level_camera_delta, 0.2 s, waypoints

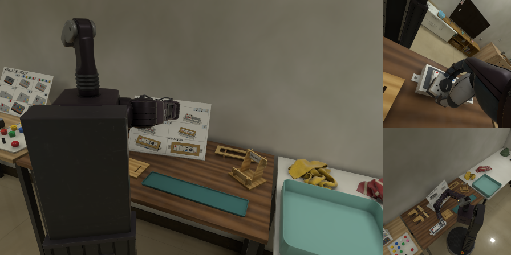R -381 610 1010, 0 100 0, -63 0 -78, 39, tips 13 13 104, 20 65 105, 5 65 105, -9 36 47, -18 35 43. Base. Camera 722, 3 44 90, 100 -7 0

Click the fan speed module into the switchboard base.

R461506474500470500485t502525494i499488498m499488497r500499500l500500500 B500500500
